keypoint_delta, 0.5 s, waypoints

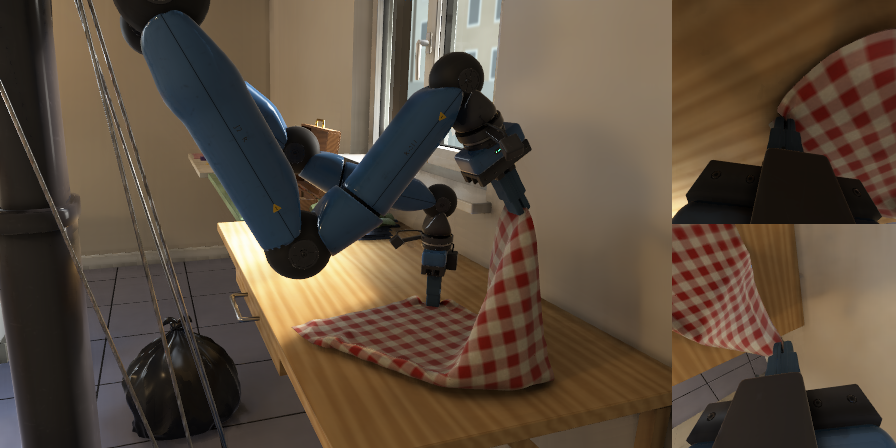R 286 169 809, 53 83 19, 78 -56 28, 2. L 225 450 1098, 1 100 0, -29 0 -96, 3. Base. Camera 1264, 0 25 97, 100 -2 0

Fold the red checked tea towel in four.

R500497501505497500498502497 L498478501499500504497500495 B500500500
